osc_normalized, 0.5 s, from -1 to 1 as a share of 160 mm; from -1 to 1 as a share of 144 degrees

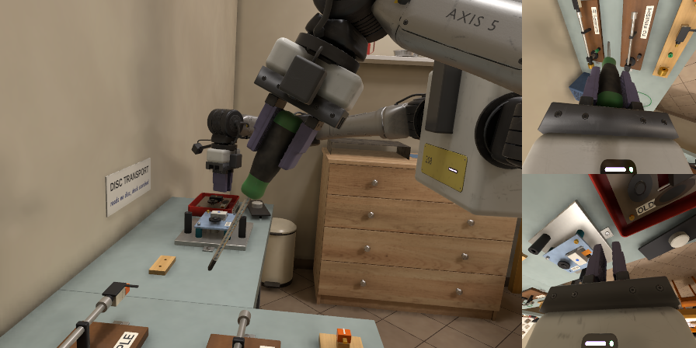R 579 -201 97, 1 5 -100, -41 -91 -5, 13. L 453 415 293, 42 -3 -91, -87 29 -41, 29. Base. Camera 461 836 350, 1 -98 -20, -100 -3 5

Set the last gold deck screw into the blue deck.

[0.015, -0.140, -0.112, 0.057, 0.040, -0.332, 0.72, 0.000, 0.000, 0.000, 0.000, 0.000, 0.000, 0.99, 0.000, 0.000, 0.000]
